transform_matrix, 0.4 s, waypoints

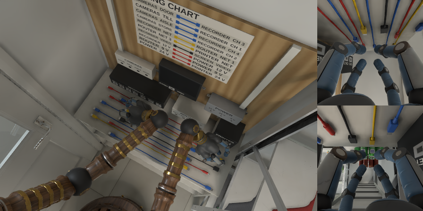R 732 -347 78, 1 -70 -72, 72 -49 49, 34, tips 0 -27 179, 27 0 179, 0 27 179, -27 0 179. L 717 181 96, 8 70 -71, -77 -41 -49, 34, tips 0 27 179, 26 0 179, 0 -27 179, -26 0 179. Base. Camera 409 -166 1264, 33 17 -93, 48 -88 0
right matrix: 0.695 0.719 0.009 0.732 0.518 -0.493 -0.699 -0.347 -0.498 0.490 -0.715 0.078; gripper: 0.034; thumb: 0.000 -0.027 0.179; index: 0.027 0.000 0.179; middle: 0.000 0.027 0.179; ring: -0.027 0.000 0.179
left matrix: 0.639 -0.766 0.076 0.717 -0.581 -0.415 0.700 0.181 -0.505 -0.492 -0.710 0.096; gripper: 0.034; thumb: 0.000 0.027 0.179; index: 0.026 0.000 0.179; middle: 0.000 -0.027 0.179; ring: -0.026 0.000 0.179
base: 0.000 0.000 0.000

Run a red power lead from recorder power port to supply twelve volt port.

right matrix: 0.707 0.707 0.000 0.737 0.507 -0.507 -0.697 -0.349 -0.492 0.493 -0.717 0.073
left matrix: 0.694 -0.720 0.015 0.740 -0.525 -0.492 0.695 0.180 -0.493 -0.490 -0.719 0.074; gripper: 0.033; thumb: 0.000 0.026 0.178; index: 0.027 0.000 0.179; ring: -0.027 0.000 0.179
